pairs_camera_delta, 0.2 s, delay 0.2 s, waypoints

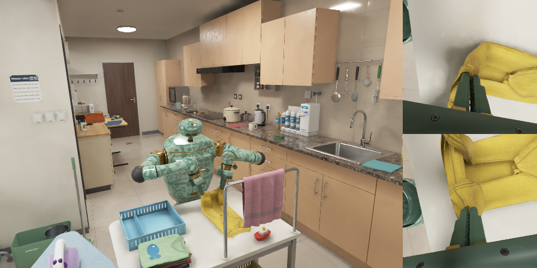R 2 358 1569, 32 87 36, 44 20 -87, 3. L 129 337 1627, -19 98 11, 44 19 -88, 4. Base. Camera 824, -3 -97 -22

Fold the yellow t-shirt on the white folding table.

R: position x=+13 y=-9 z=-31 rotation rx=-0.4 ry=-0.4 rz=-0.4 grip=+3 | L: position x=+15 y=-11 z=-31 rotation rx=+0.0 ry=+0.0 rz=-0.1 grip=+2 | base forward=+0 left=+0 turn_left=+0.0
